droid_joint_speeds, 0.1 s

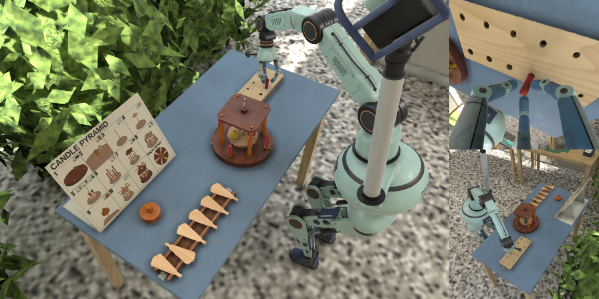R joints 26 50 62 12 79 75, 491 -211 72, -26 27 -93, -29 -94 -19, 27, tips 0 -22 147, 18 11 146, -19 11 146. Torso joints 195. Base. Camera -79 1065 1186, 34 -55 -76, -84 -54 1

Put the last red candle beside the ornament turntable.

[0.00, 0.00, 0.00, 0.00, 0.00, 0.00, 0.82, 0.000, 0.032, 0.005, -0.020, -0.008, 0.005, 0.022, -0.007, 0.007, 0.000, 0.000, 0.000, 0.00]
